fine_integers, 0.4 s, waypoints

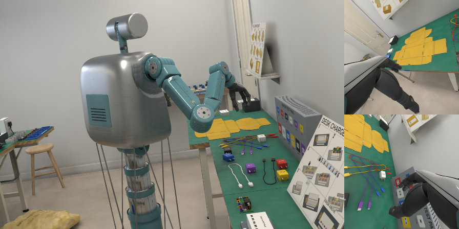R 359 -412 1037, 3 -17 -99, 100 -1 4, 60, tips 15 9 125, 24 84 126, 7 85 125. L 375 165 1015, 0 0 -100, -100 0 0, 96, tips 15 12 123, 21 -106 124, 4 -106 125. Base. Camera -1151 -1555 1424, 67 72 -20, 70 -69 -15
35934,-41221,103743,21330,21021,-1400,6016,1523,932,12451,2376,8441,12555,656,8455,12518,37503,16487,101467,22204,-22210,1,9600,1514,1198,12310,2122,-10567,12424,411,-10620,12530,0,0,0

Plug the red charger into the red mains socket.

31148,-54915,96012,25115,15371,-4213,6003,1555,950,12509,2384,8461,12562,660,8436,12517,37508,16496,101477,22213,-22215,-2,9600,1514,1198,12310,2122,-10567,12424,411,-10620,12530,-12,-12,-3
